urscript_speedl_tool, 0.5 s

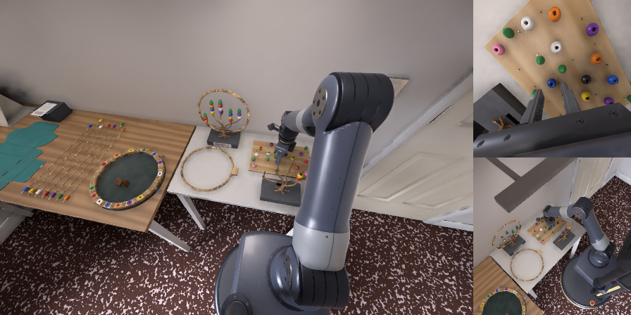R 207 646 477, 0 100 -1, 51 0 86, 32. Base. Camera 714, 0 81 59, 100 0 0

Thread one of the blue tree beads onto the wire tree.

speedl(in_tool([-0.002, -0.001, 0.036, 0.00, 0.00, 0.00]), a=5)
rq_move(181)
set_base([0.000, 0.000, 0.000])
